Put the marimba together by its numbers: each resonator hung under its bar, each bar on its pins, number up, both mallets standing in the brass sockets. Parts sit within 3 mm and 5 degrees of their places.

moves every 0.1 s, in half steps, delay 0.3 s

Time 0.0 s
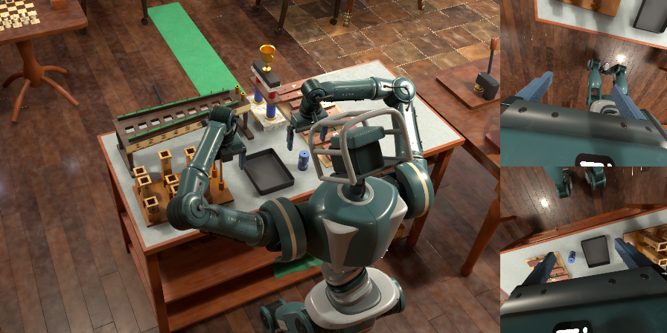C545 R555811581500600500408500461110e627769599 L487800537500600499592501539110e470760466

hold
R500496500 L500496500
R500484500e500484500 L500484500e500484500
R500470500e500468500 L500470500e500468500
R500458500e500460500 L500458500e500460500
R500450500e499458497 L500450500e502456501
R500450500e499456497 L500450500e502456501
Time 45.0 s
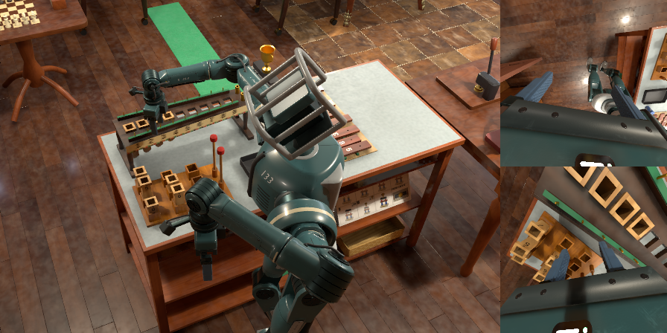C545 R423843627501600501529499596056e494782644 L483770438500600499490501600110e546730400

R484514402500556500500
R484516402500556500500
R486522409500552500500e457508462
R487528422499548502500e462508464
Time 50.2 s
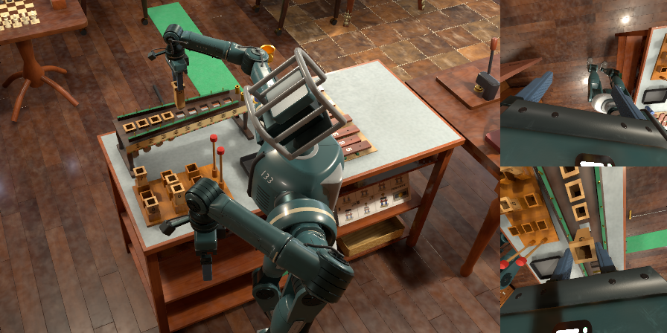C545 R441821669501600499455501590041e513778651 L482770438500600499490501600110e546730400

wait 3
R500506500498498499500
R500516500496498500500
R498524499
R500530500
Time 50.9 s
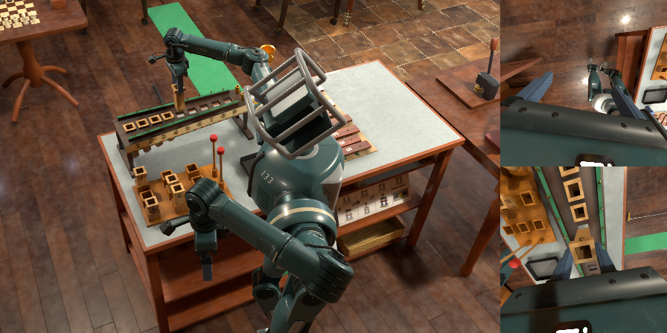C545 R440823669500600500455500589041e513778651 L483770438500600499490501600110e546730400

R500536500
R500542500
R499556502
R499570502
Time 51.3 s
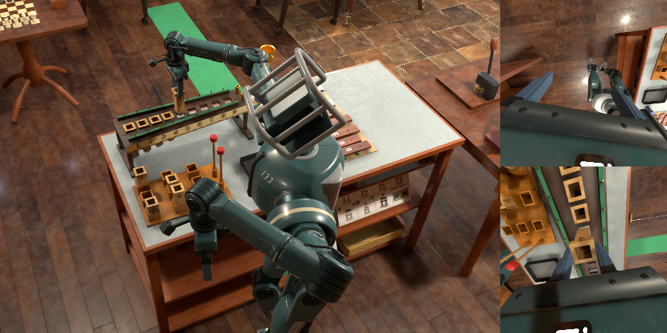C545 R440829669500600498454502589041e513779651 L483770438500600499490501600110e546730400

R500574500
R498572499
R500556500
R500534500
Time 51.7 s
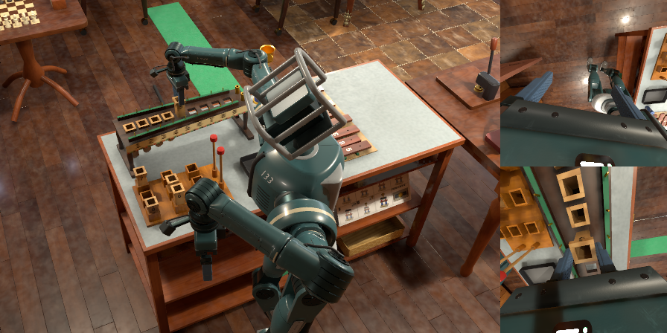C545 R440843669500600498454502589041e513780651 L483770438500600499490501600110e546730400

R500518500
R500510500
R500506500
hold
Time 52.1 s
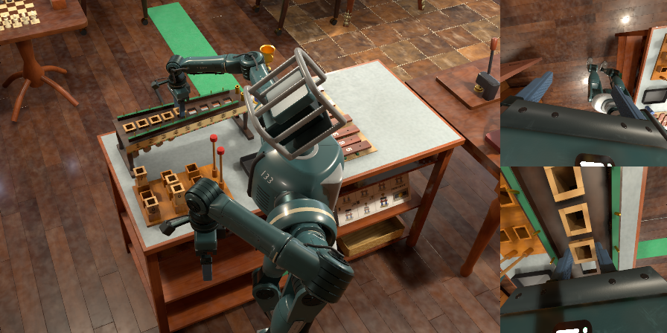C545 R440853669500600498454502589041e511782650 L483770438500600499490501600110e546730400

hold
R500500500500500500510
R500500500500500500509
hold
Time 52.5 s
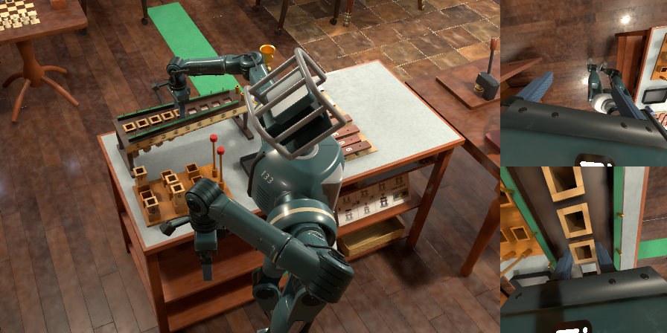C545 R440854669500600498454502589041e511782650 L483770438500600499490501600110e546730400

hold
R500486500
R500464500
R500446494500508500506
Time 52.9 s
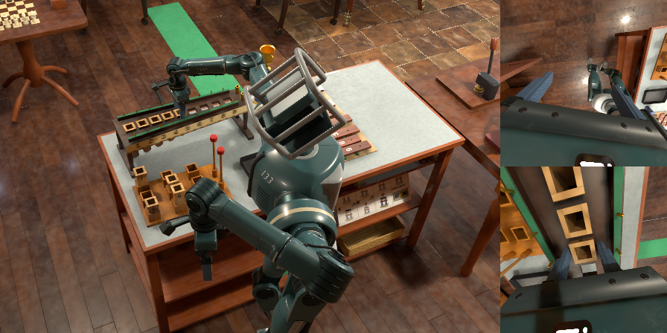C545 R440854669500600498454502589050e511782650 L483770438500600499490501600110e546730400

R502440479500520500500
R503450454500532500500
R505470425501542498500
R506488406501548498500
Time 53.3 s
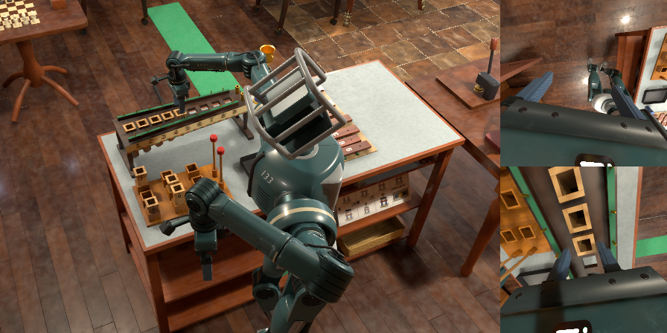C545 R440844666500600498460502592056e514780651 L483770438500600499490501600110e546730400

R506504400500550500500
R508512396500550500500
R508516396500550500500
R505518397500552500500
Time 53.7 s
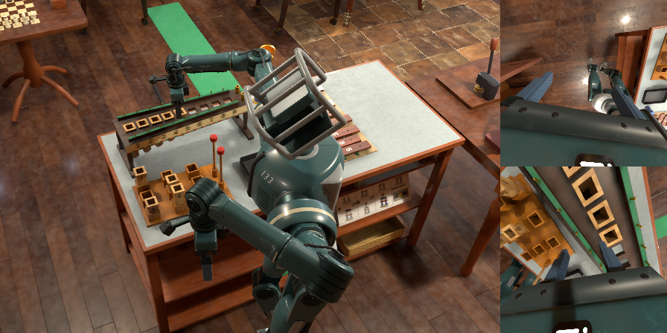C545 R442840647499600499494501600056e517779652 L483770438500600499490501600110e546730400

R507518398501552498500
R507518398501552498500
R507518398500552500500e462508492
R508518396498552499500e453508484
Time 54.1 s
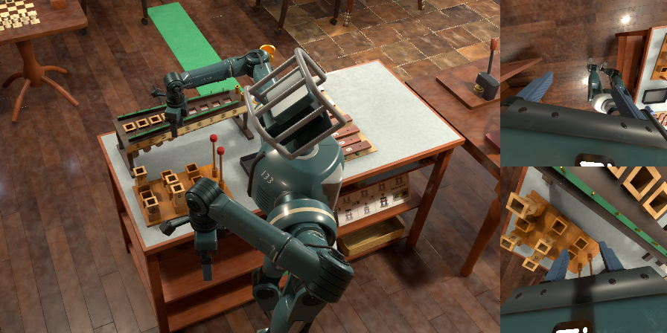C545 R443844624499600500533500594056e513781651 L483770438500600499490501600110e546730400

R507516398498552499500
R507518398500550500500
R507518398500550500500
R506522406500548500500
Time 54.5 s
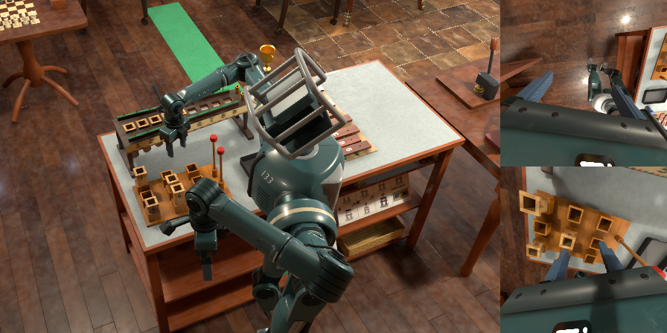C545 R445848601500600500567500574056e503783647 L483770438500600499490501600110e546730400

R506530423500544500500
R503534448500532500500
R500534477498516499500
R502526494
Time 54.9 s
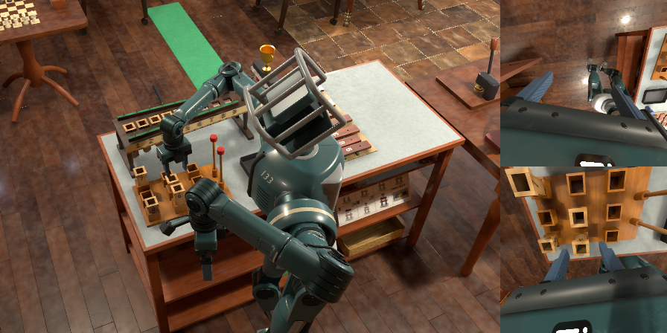C545 R446853581500600501589499546056e490789640 L482770438500600499490501600110e546730400

R502512501
hold
hold
hold
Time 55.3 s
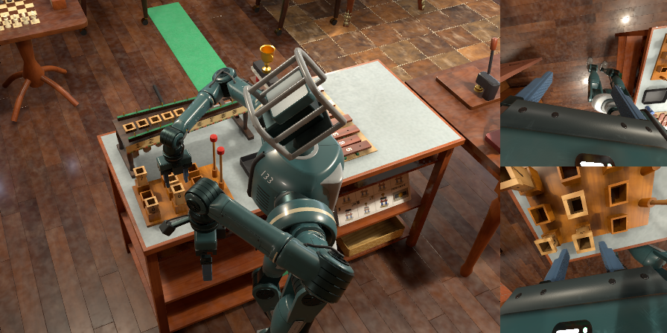C545 R446858577501600500592499540056e488791639 L483770438500600499490501600110e546730400

hold
R499520502
R499540502501500503500e497506497
R500542500
R498530499
R500516500
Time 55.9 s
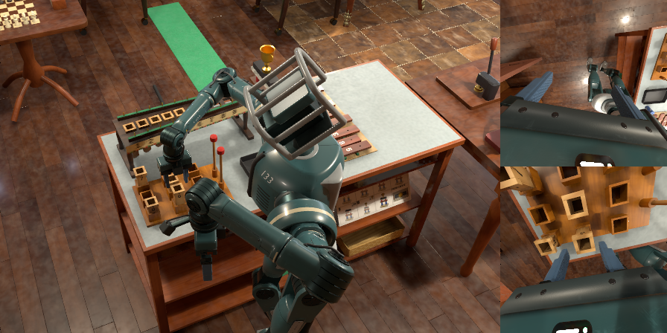C545 R446861578500600500592500540056e488792638 L483770438500600499490501600110e546730400

hold
R500500500
R500500500500500500477
hold
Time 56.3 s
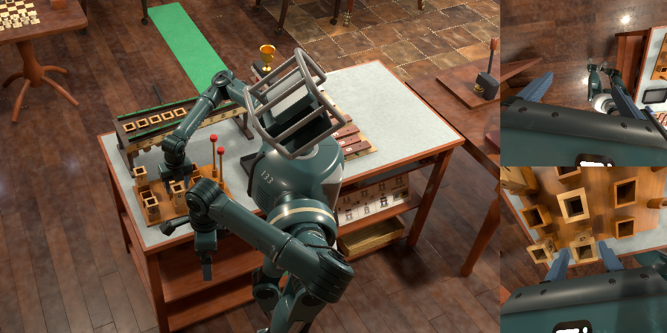C545 R446867578499600501592500540056e488793638 L483770438500600499490501600110e546730400

hold
hold
hold
hold
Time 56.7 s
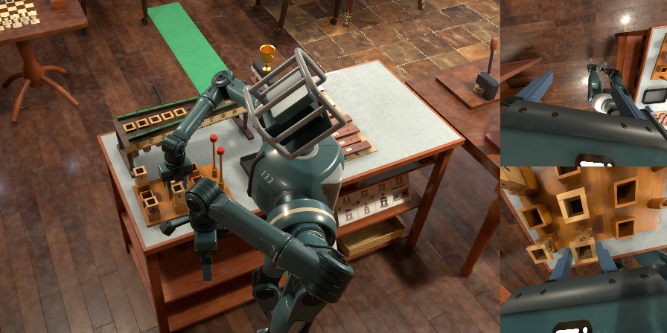C545 R446867578499600501592500540041e488793638 L483770438500600499490501600110e546730400

hold
R500500500500500500490
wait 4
R500472500
R500440500
R500416500
R500408506500496500500
R492418531501482498500
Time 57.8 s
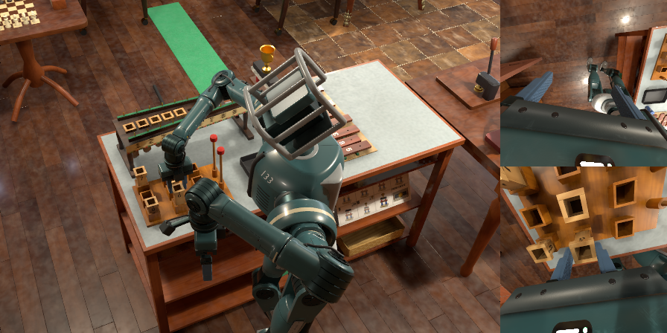C545 R446860578499600501592501540041e488791639 L482770438500600499490501600110e546730400

R482432557499466497500
R474440584498454499500
R469440604500448500500
R469440610500444500500
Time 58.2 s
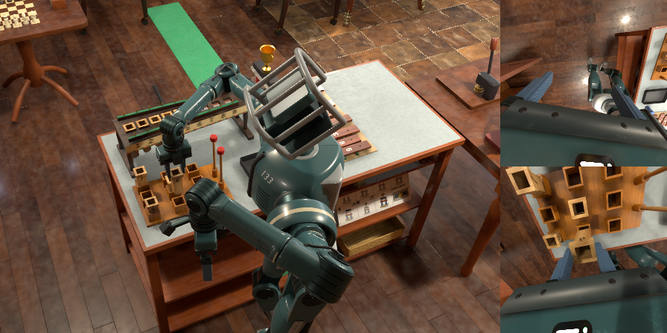C545 R445844582500600501587500549041e493785642 L483770438500600499490501600110e546730400

R471442611500444500500
R477446616500444500500
R487450619502442501500
R501460622502442501500
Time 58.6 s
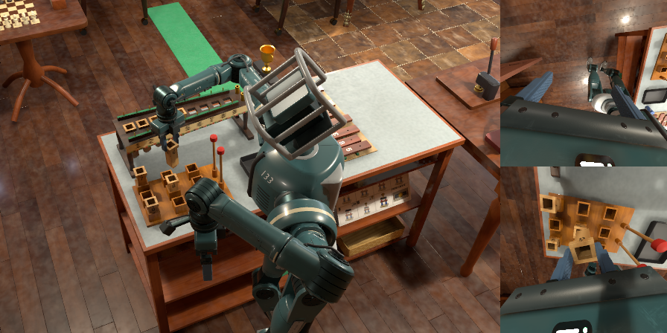C545 R438831605500600499561501579041e502780647 L483770438500600499490501600110e546730400

R512470625502444501500
R528482624500444500500
R538492624500444500500
R545498622502444501500
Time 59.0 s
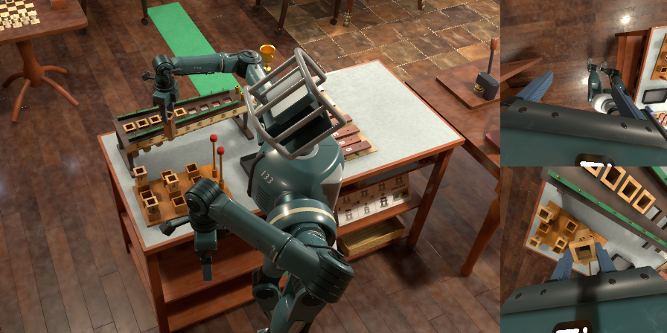C545 R437820632500600499523501597041e510778650 L483770438500600499490501600110e546730400

R548500617502444501500
R544510603502450501500
R537520583502458501500
R520530548500474500500
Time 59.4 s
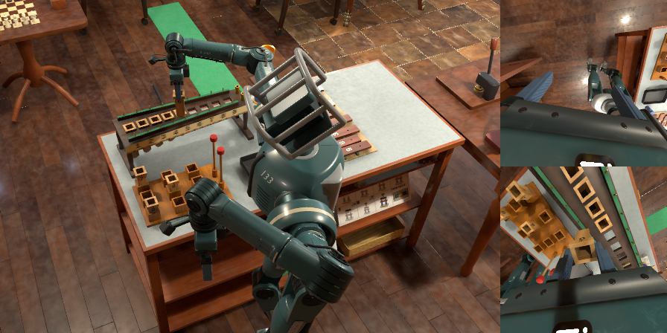C545 R446819660500600499480501598041e520777652 L483770438500600499490501600110e546730400

R506532517500488500500
R499520502
hold
R501500498
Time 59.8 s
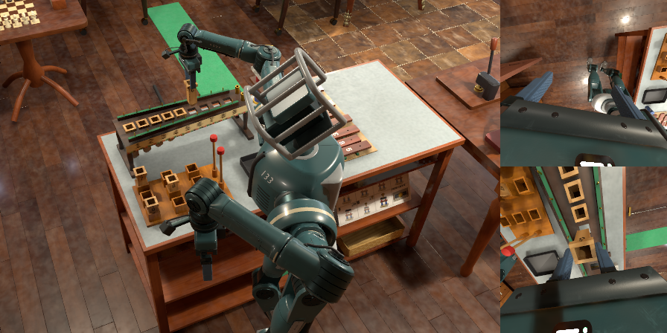C545 R452825675500600499455501589041e524777652 L483770438500600499490501600110e546730400

hold
hold
R498508499
R498516499498498499500
